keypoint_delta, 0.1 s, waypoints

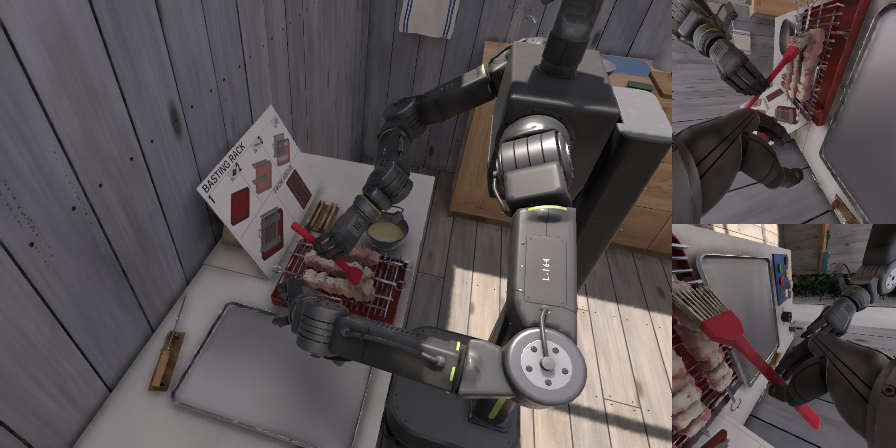R -13 672 645, -67 71 21, -25 5 -97, 13, tips 13 24 105, 18 50 105, 4 50 105, -11 49 102, -23 46 92. L -93 670 485, -67 71 21, -30 0 -95, 38, tips 13 -14 105, 20 -65 105, 6 -65 105, -8 -34 55, -18 -33 50. Base. Camera 858, 1 68 74, 100 -1 0

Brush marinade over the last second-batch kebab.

R480502508493498487499497512t499517495i499491497m500494497r500498499l500500500 L501500501500500503497500494t500499500i500500500m500499500r500500500l500500499 B500500500
